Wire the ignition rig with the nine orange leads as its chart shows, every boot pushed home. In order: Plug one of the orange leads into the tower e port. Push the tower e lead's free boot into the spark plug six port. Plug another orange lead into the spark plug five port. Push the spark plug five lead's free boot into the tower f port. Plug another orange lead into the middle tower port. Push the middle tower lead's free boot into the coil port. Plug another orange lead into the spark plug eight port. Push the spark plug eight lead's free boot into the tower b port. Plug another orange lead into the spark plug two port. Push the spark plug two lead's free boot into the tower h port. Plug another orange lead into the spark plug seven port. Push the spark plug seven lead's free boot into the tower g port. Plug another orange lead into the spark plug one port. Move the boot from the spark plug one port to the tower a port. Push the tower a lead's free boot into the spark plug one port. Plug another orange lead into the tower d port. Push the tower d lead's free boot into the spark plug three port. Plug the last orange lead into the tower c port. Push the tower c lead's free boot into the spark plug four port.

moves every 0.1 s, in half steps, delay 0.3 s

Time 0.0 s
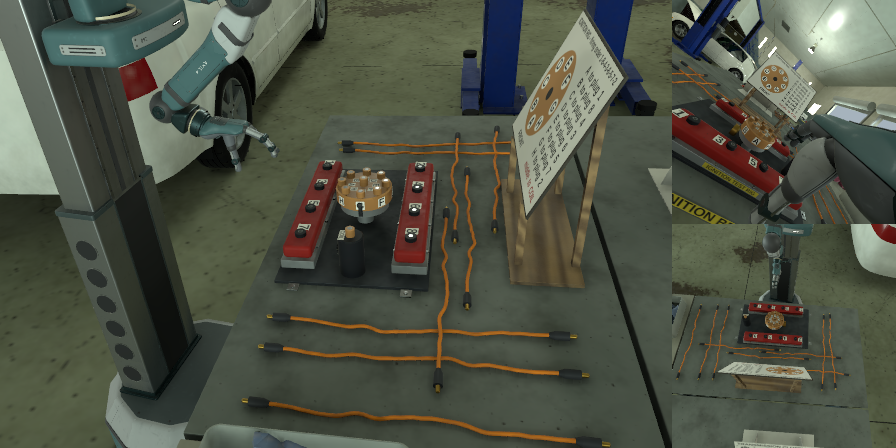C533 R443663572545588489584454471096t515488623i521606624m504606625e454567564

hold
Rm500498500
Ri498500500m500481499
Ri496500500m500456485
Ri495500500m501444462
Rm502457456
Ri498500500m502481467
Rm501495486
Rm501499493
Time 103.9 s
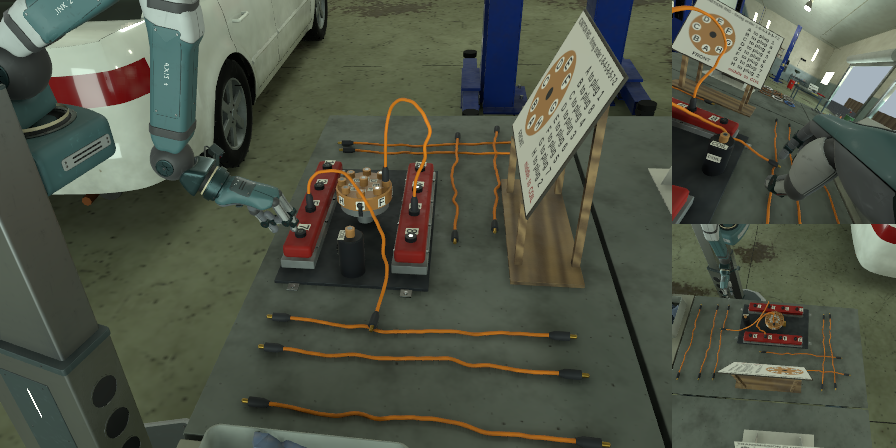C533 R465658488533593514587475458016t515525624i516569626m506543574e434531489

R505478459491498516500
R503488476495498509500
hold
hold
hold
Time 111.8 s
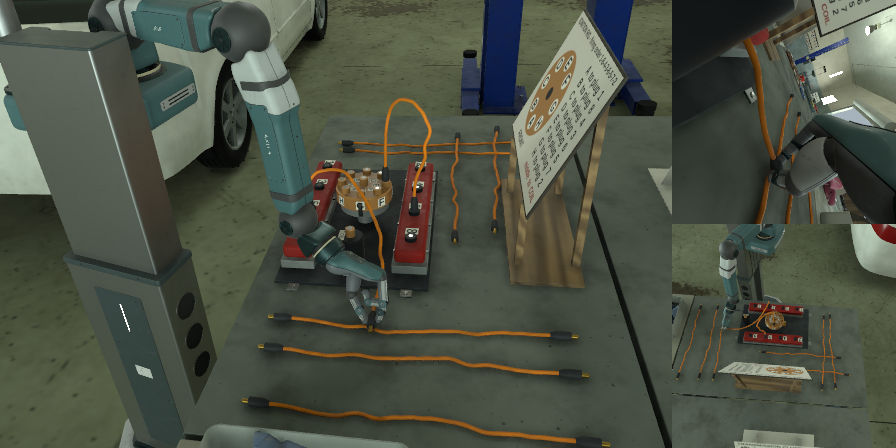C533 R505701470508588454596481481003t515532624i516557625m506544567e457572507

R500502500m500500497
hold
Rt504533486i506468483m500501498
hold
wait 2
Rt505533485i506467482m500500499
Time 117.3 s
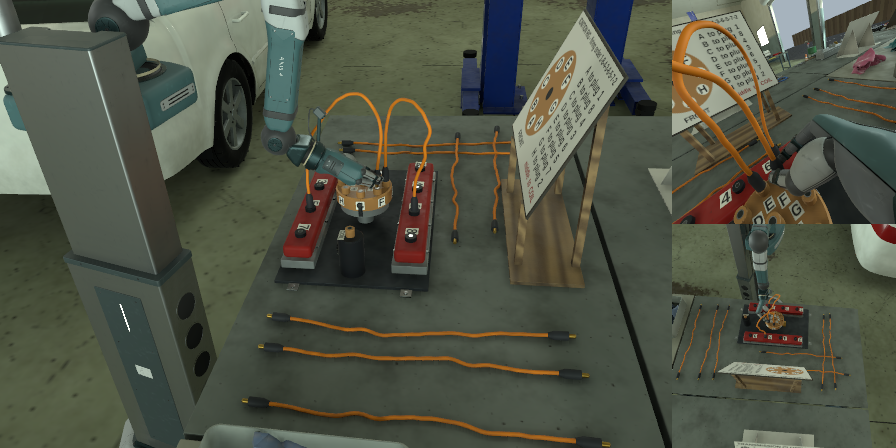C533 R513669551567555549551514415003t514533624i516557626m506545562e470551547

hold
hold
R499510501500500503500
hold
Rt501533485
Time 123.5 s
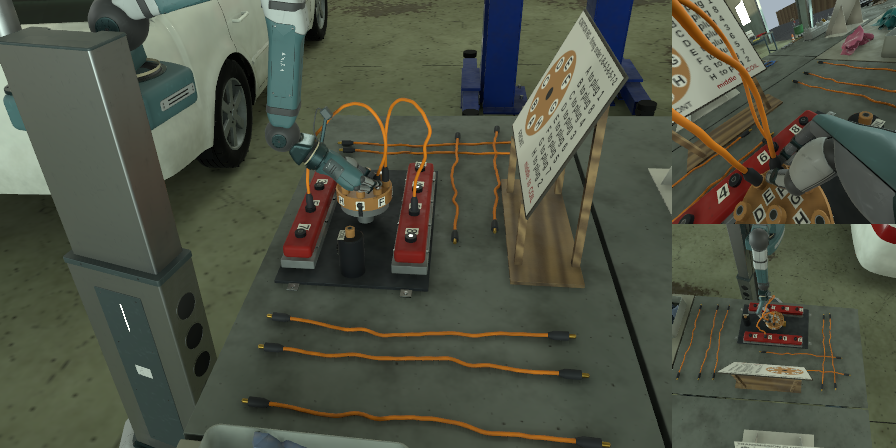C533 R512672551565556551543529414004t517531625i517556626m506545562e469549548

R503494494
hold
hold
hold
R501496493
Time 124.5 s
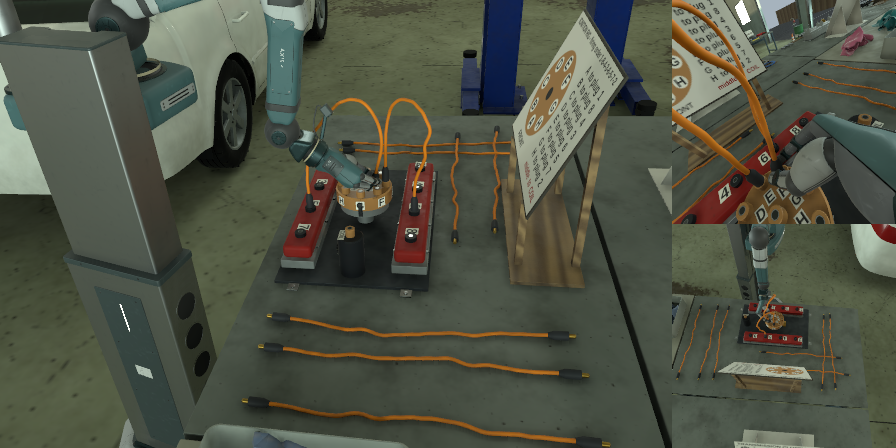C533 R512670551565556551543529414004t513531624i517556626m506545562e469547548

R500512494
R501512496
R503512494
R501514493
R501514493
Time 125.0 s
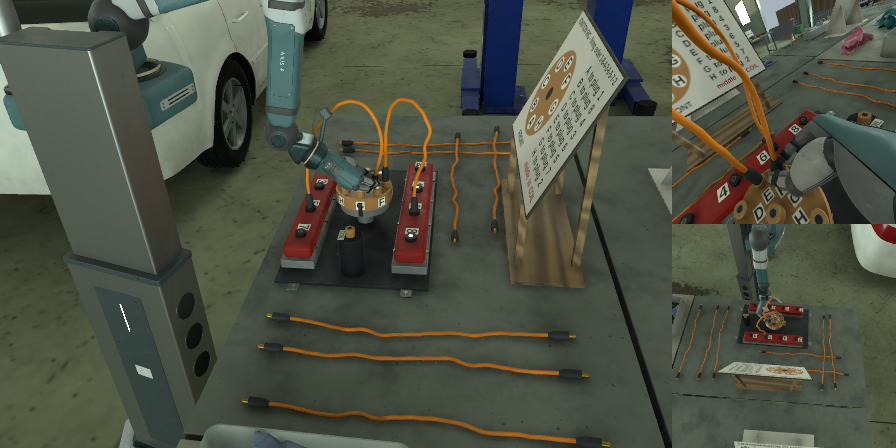C533 R512672551565556551543529414004t514531624i517555625m506545562e469549548

Rt503532487
hold
hold
R500510494
hold
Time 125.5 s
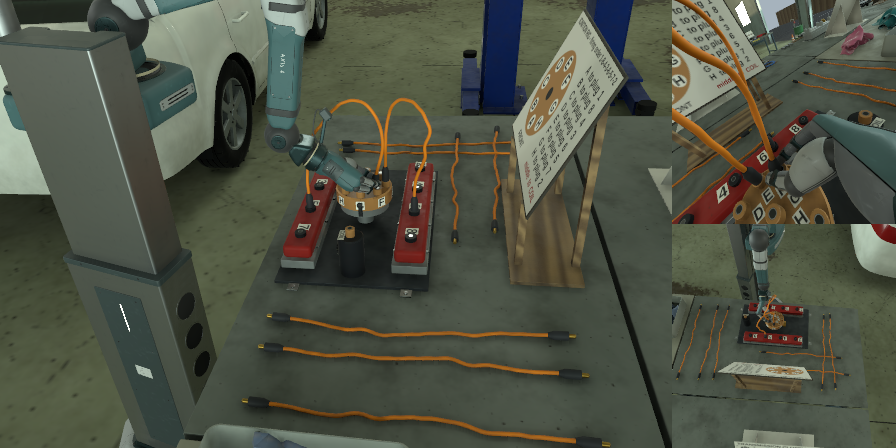C533 R512673551565556551543529414005t517529625i517554625m506545562e470550548

hold
hold
R500502494
R501496493
R503494494t499533487
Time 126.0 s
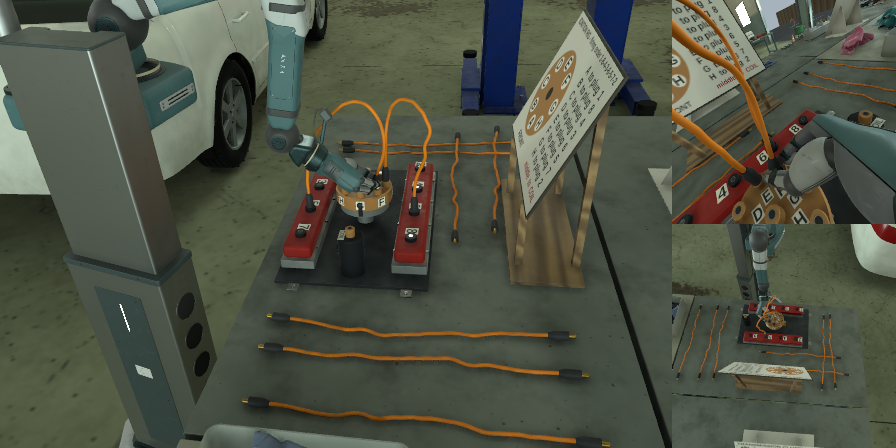C533 R512673551565556551543528414005t519529625i517554625m506545562e470550548

R503492494
R503490494
R500492494
R501494496500500500500
hold
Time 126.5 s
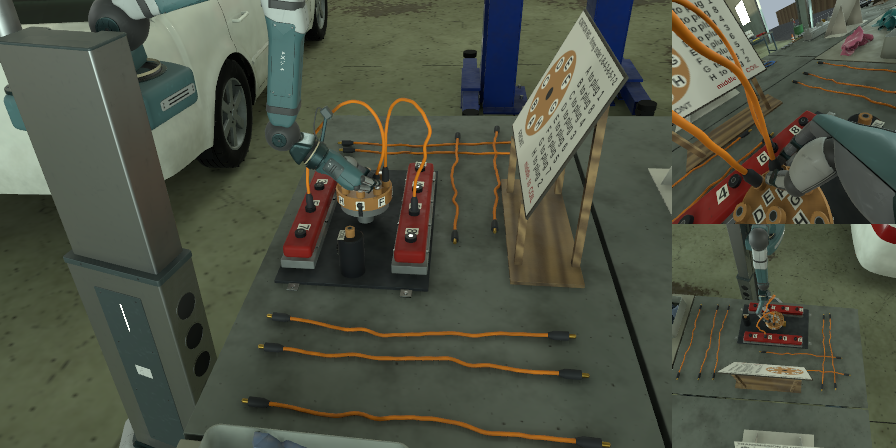C533 R512671551565556551543529414005t517529625i517554625m506545562e469548548

hold
R500500497
hold
Rt500524492i503479490
Rt500508498i501493497
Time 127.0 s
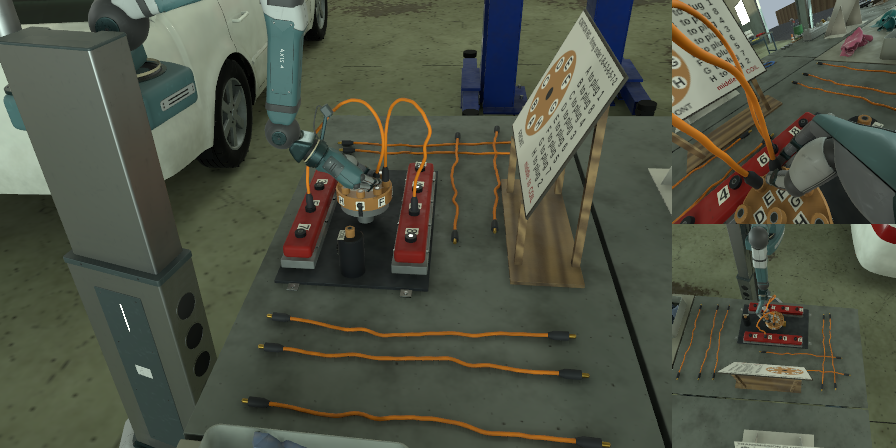C533 R512671551565556551543529414005t517530625i517555625m506545562e469547548

Rt500499500i500501500
Rt500497500i499503500
Rt500495500i500504500
Rt499493499i499511499m500499505
Rt499496500i499511500m500499504
Rt499501500i499507500m500499508
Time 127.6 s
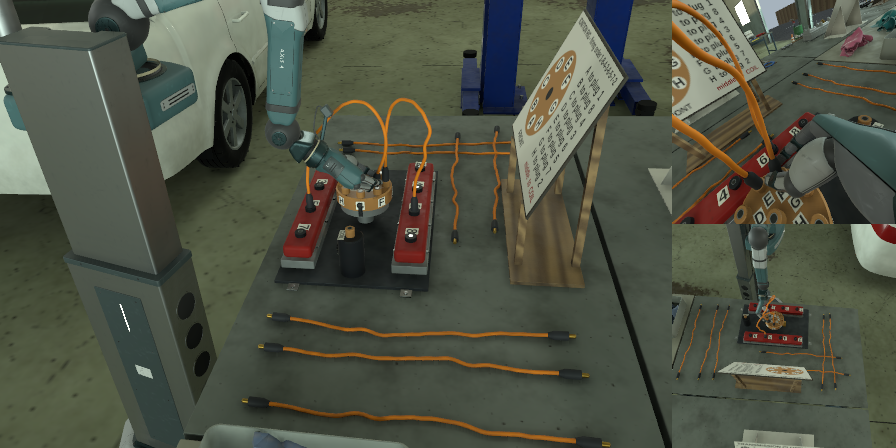C533 R512671550565556551543529414009t517527625i517558626m506545562e469547547

Ri499502500m500500506
Rt499503500m500500503
Rt499502500m500500502
Rm500500502
hold
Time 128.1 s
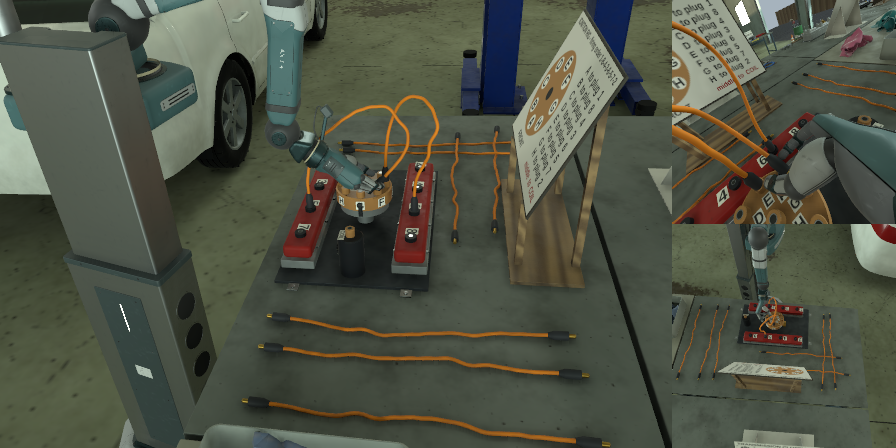C533 R512671550565556551543528414016t516525625i516568625m506543571e469547547

Rm500500502
Rm500500502
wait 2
R503502500494496495500
R504504501488492489500
R506508500485490487500
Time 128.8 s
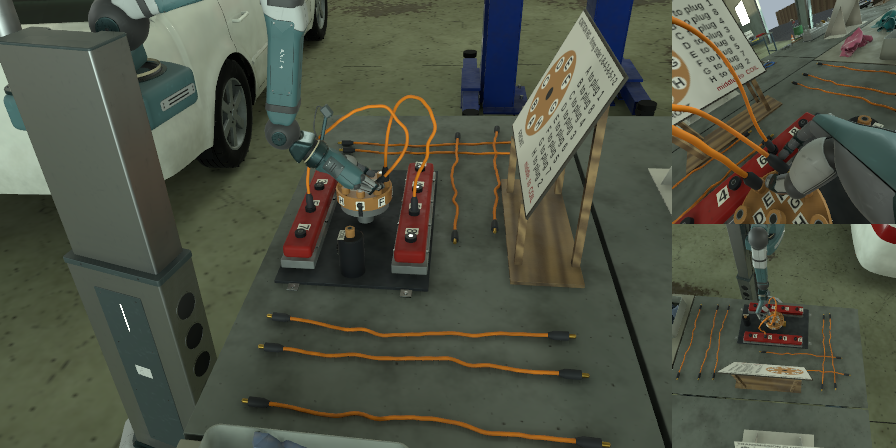C533 R512671550565556551543528414014t515526625i515568625m506543574e469547547

R506508500485492487500
R506506500485492487500
R506506503485492487500
R506506503485492487500
R504506501484492488500
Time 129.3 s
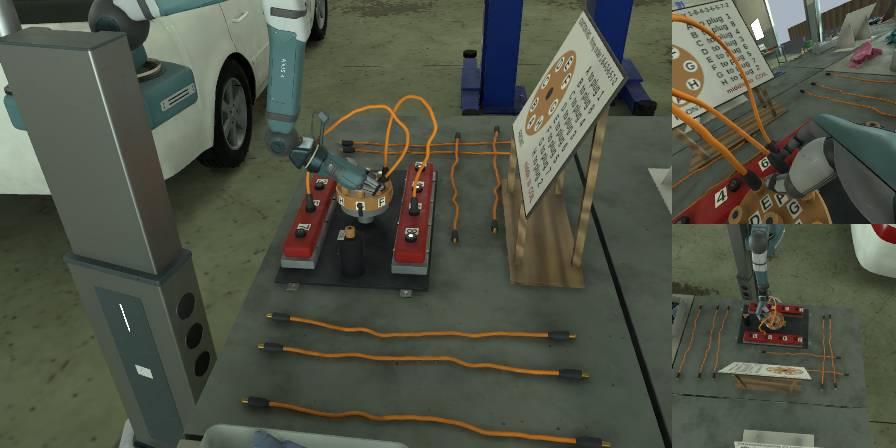C533 R514672550567556549550515415014t515526625i515568625m506543574e471554547

R503504500
R501502501497498497500
hold
R500500500
hold
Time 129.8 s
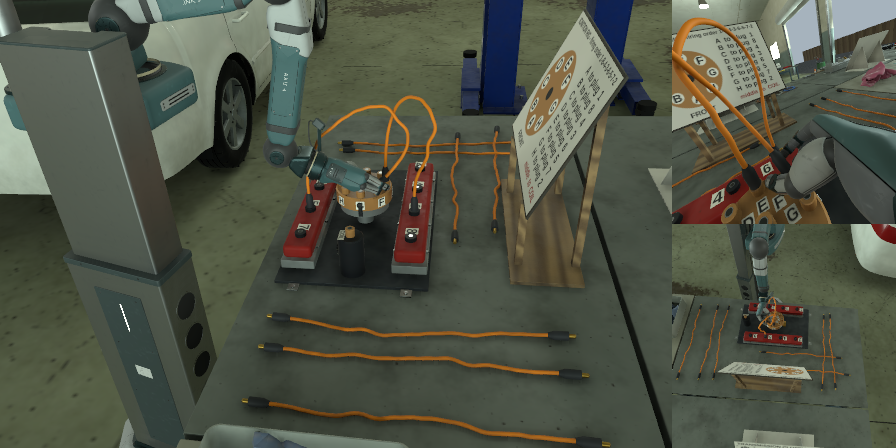C533 R515673550569555547556500417014t515526625i515568625m506543574e472559547

hold
Rt500506500i500496501
hold
Rt500506500i500495500
Rt500505500i500493500
Rt500505500i500493500
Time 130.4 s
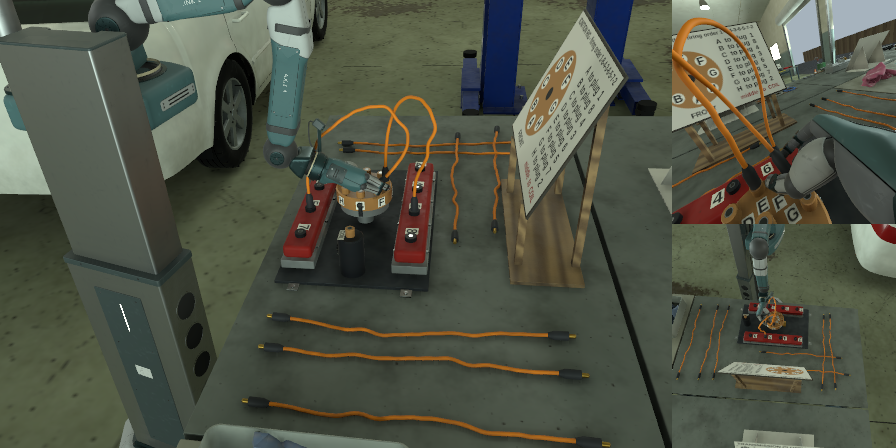C533 R515673550569555547556500417013t515527625i515567625m506543574e472559547

Rt500505500i501494500
Ri500497499
Rt501511496i502488496m500500499
Rt502521492i504478491m500500497
Rt504528487i506471486
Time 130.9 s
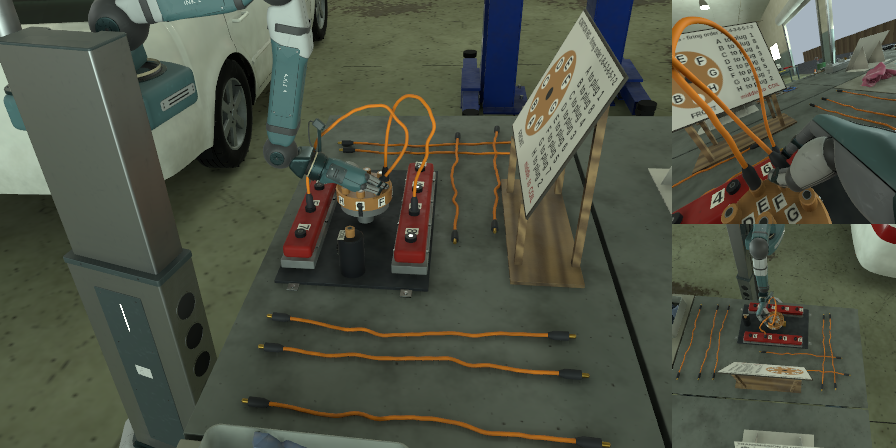C533 R515673550569555547556500417002t515534625i516559626m506543574e472559547

Rm500500497
Rm500500497
Rm500500497
Rm500500497
Rm500500497
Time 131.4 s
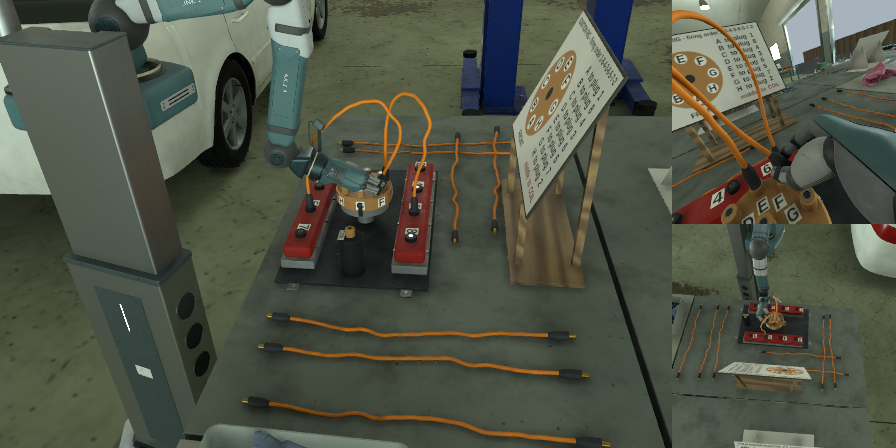C533 R515673550569555547556500417000t514539623i516556625m506543571e472559547

R500502500
Rm500500497
hold
hold
Rt506524489m500501498
R500502500
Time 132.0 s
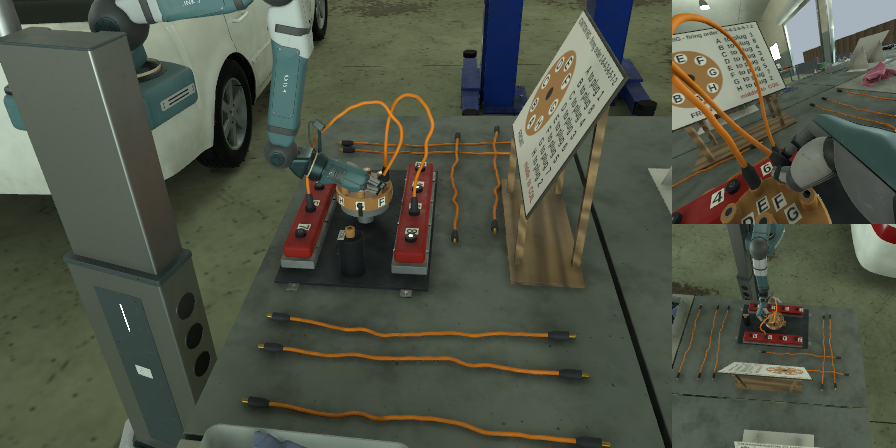C533 R515674550569555547556500417000t514539623i516556625m507544566e472560547

hold
hold
hold
hold
hold
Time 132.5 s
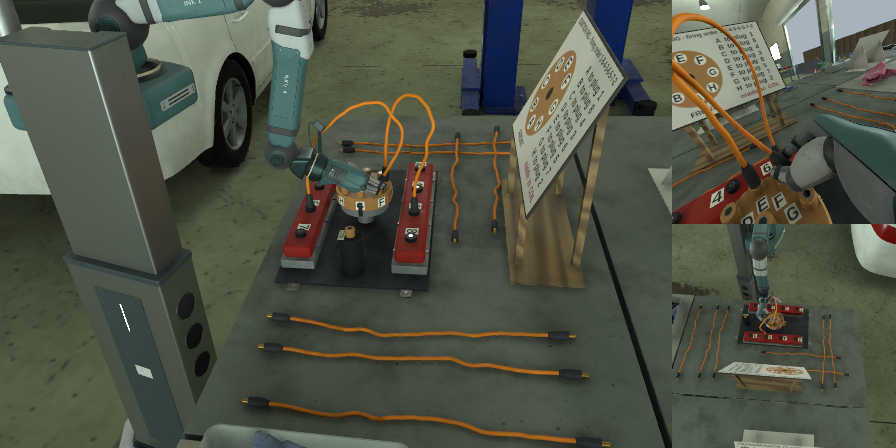C533 R515674550569555547556500417000t515539623i516555625m507545563e472560547

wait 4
R499496501502502491500
R499494504508504483500
R500492508511504475500
R502490510514504470500
R502488510515504468500
R502488510515502468500
R502490507514502472500
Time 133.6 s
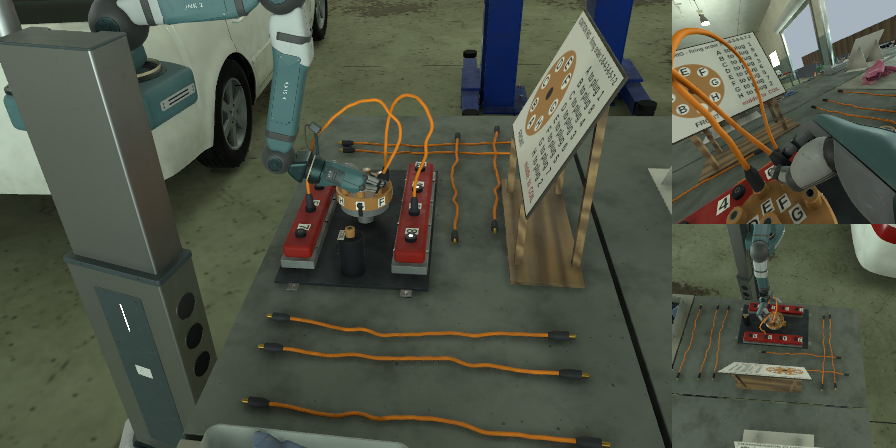C533 R515672552576543548554498416000t515539623i516555625m507545563e473567548

R500494506510500480500
R500496503505500488500t506525489i505475488m500501499
hold
R500500500
hold
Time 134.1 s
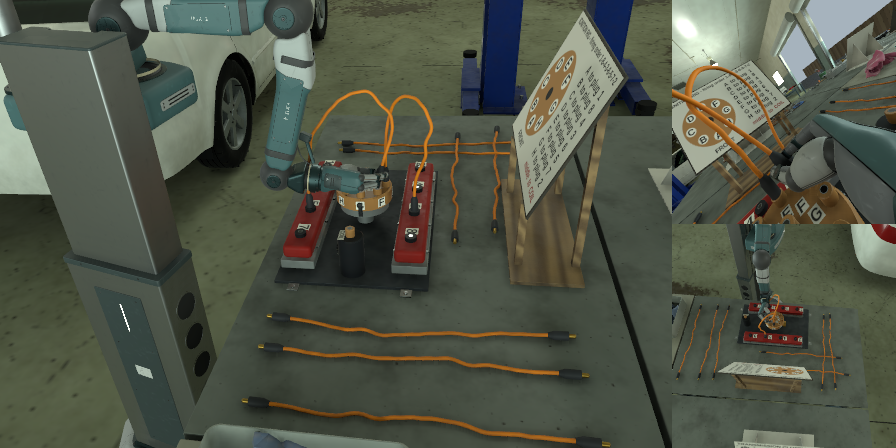C533 R516669553584520550552496415000t515539623i516555625m507545563e474576549

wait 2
R500502500
R501506501
R501508501
R501506501
R500506500
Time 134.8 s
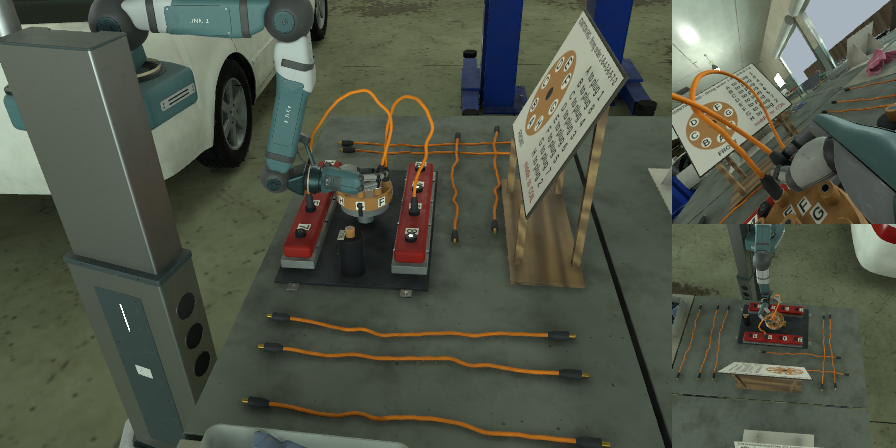C533 R516669554584518551552495415000t515539623i516556625m507546563e474578549

R500506500
R500506500
R500506500
R500506500
R500506500
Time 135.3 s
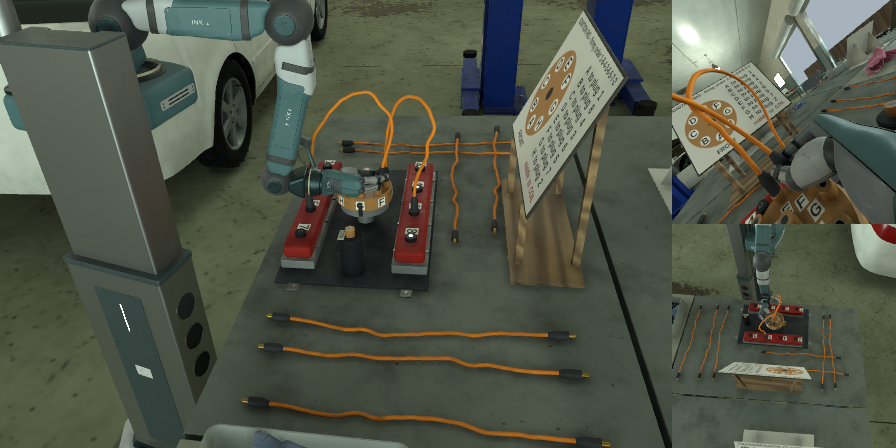C533 R516671554584518551552495415000t515539623i516555625m507546563e474579549

R500506500t501521490
R500506500t501521490
R500506500
Ri504479490
hold
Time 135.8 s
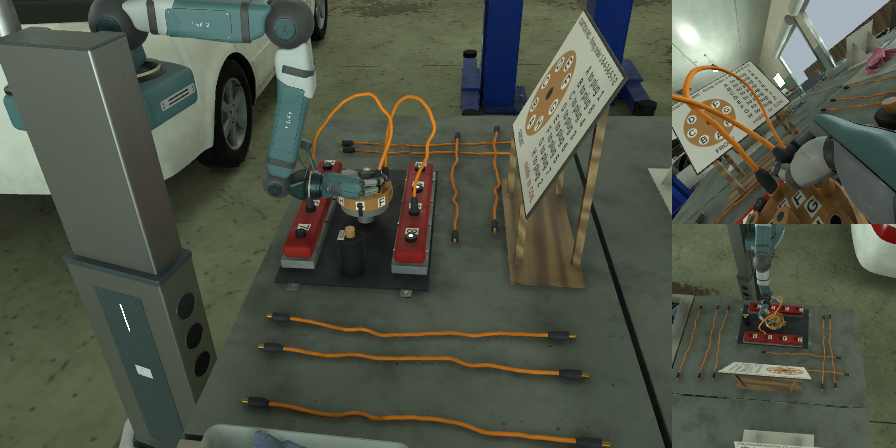C533 R516672554584518551552495415000t517543622i517551624m507546562e474580549

R501502501t503522490
Rt503522489
Rt503523489
Ri504478489
hold
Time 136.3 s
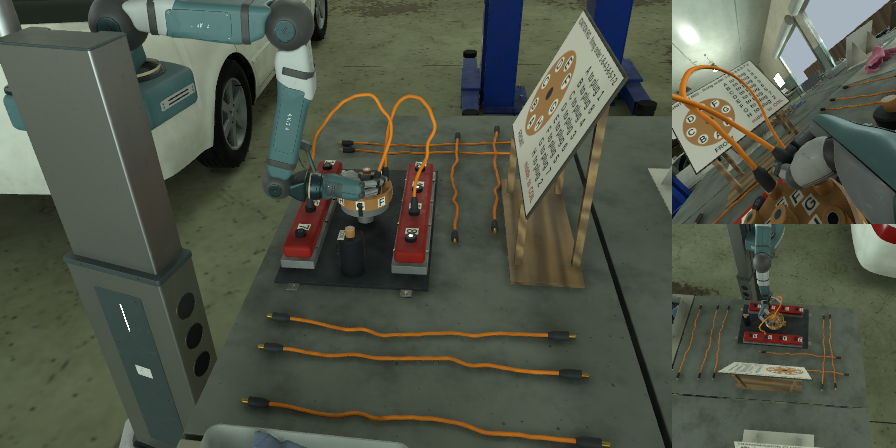C533 R516673554584518551552495415000t516543622i517551624m507546562e474581549

hold
hold
Rt504523489
R501500501
hold
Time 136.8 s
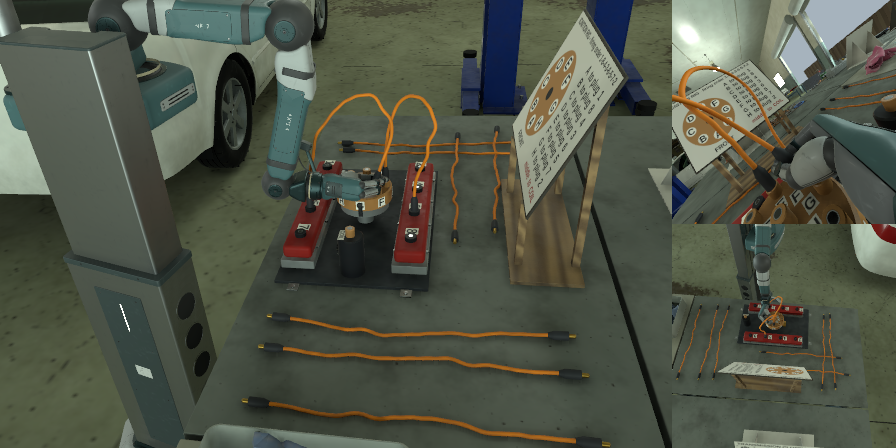C533 R516673554584518551552495415000t516543622i517551624m507546562e474581549

hold
hold
Ri504478489
Rt502514494i502486494
Rt500502499i500498499
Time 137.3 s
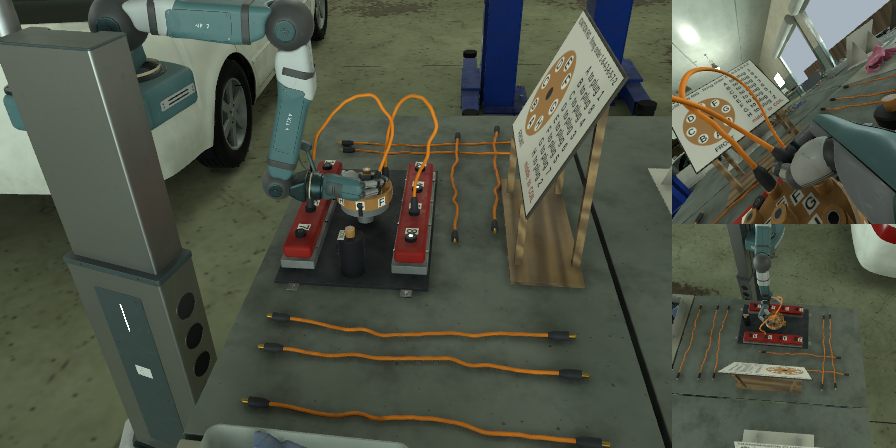C533 R517673554584518551552495415000t516543622i517552624m507546562e474581549

Rt500498500i500502500
Rt500496500i500504500
Rt500492500i499508500m500500502
Rt500488501i499512500m500498507
Rt500489502m500499505
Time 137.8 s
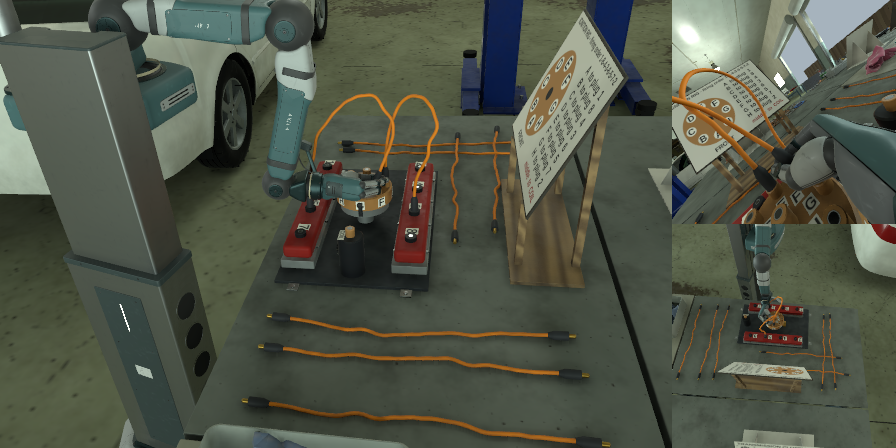C533 R517673554584518551552495415000t516541623i516554625m507546562e474581549

Rt499491502i499507501m500499507
Rt499491502m499501505
Rt500490502m499500503
Rt500494501m500500503
Rt500499500m500500504
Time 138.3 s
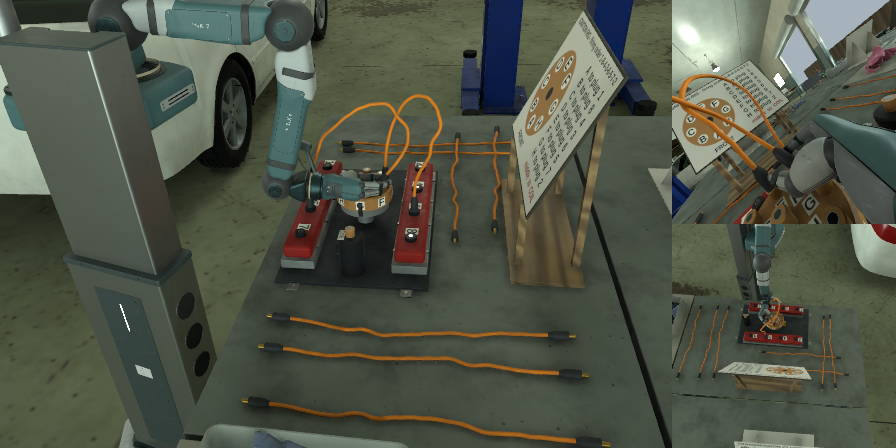C533 R516673554584518551552495415011t515530624i515567625m507544570e474581549

Rt500502500m500500504
Rm500500505
Rm500500505
Rm500500505
Rm499501505
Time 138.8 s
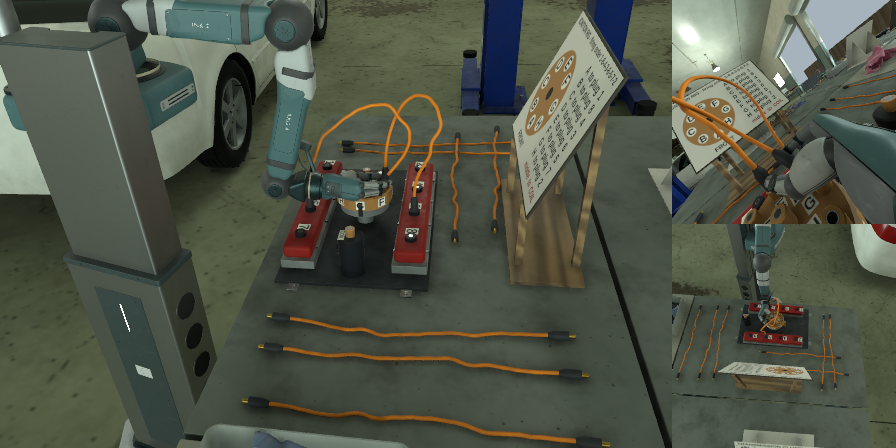C533 R516673554584518551552495415016t515525625i515568626m506544572e474581549

Ri500499499
hold
hold
hold
hold
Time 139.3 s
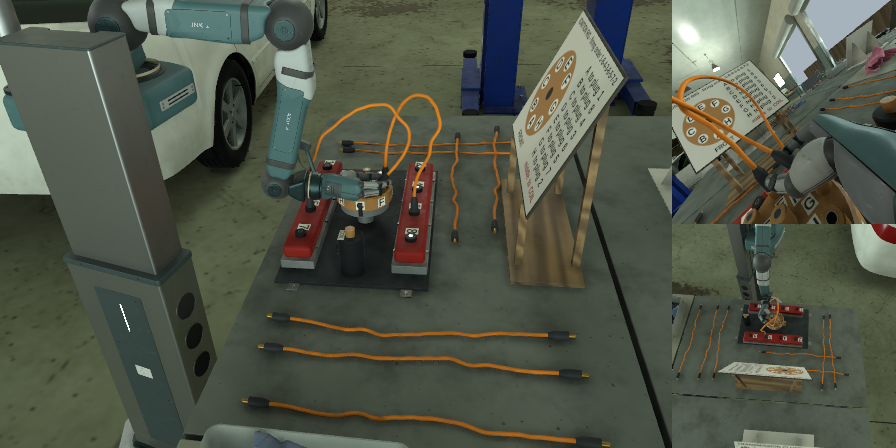C533 R516673554584518551552495415014t515526625i515568625m506543574e474581549

hold
R504500501497500506500i500499500
R504498498495500514500
R505498497493500520500
R503496497491498519500
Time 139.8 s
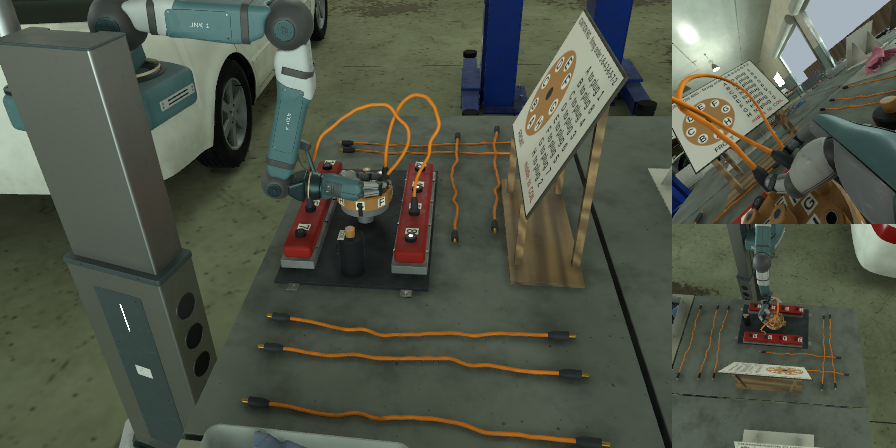C533 R516673553584519551552495415014t515526625i515567625m506543574e474581549

R500496497491498519500i500499500m500500501
R498496496491498519500
R500496494493498520500m500500499
R501496496493498520500m500500498
hold
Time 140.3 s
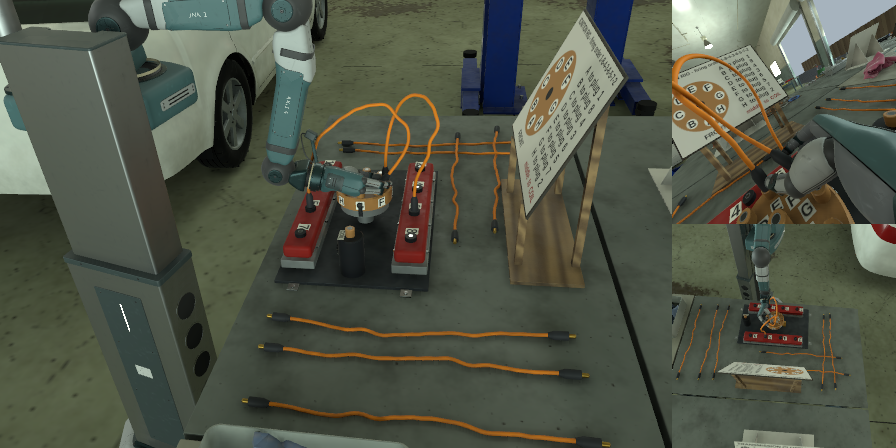C533 R516673552579538549554498416014t515526625i515567625m506544578e474569548

R500498500i499500500m500500498
R500500500499500501500i500501500
hold
hold
hold
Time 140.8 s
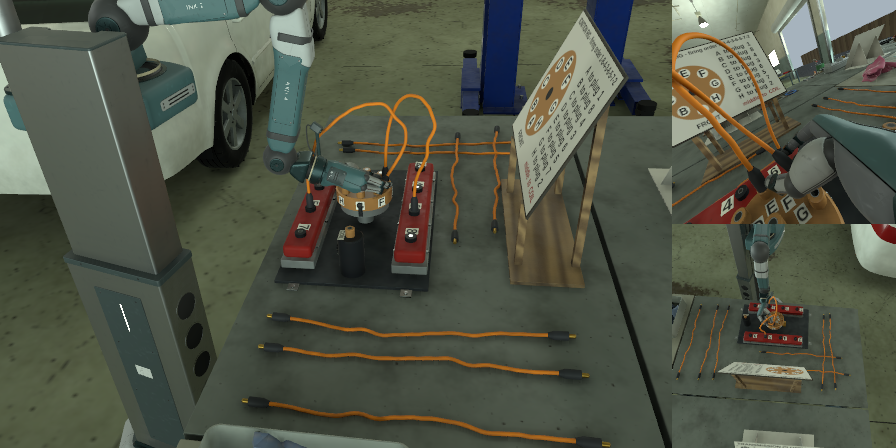C533 R516673552574546549555500416015t515526625i515567625m506544575e473564548

Ri500499500
Rt500507499i500496500
hold
Ri500495500
Rt500504500i499500500
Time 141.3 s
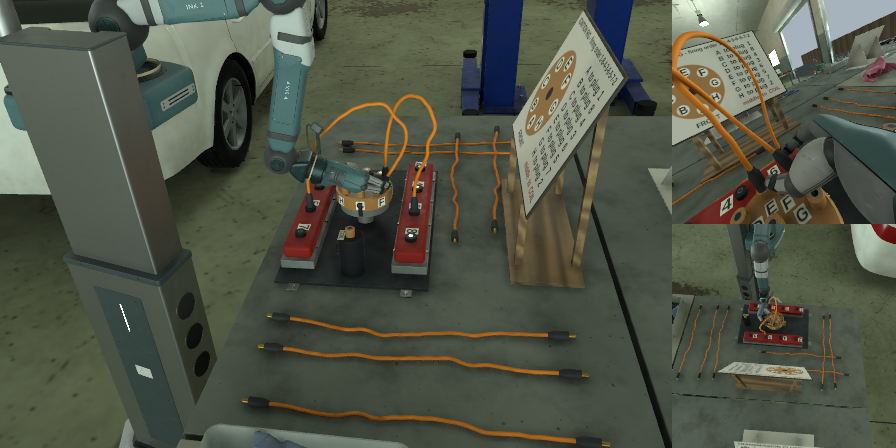C533 R516673552574547548555500416015t515526625i515567625m506544575e473564548

Rt500503500i500501500
Rt500503500
Rt500504500
hold
Rt500503500
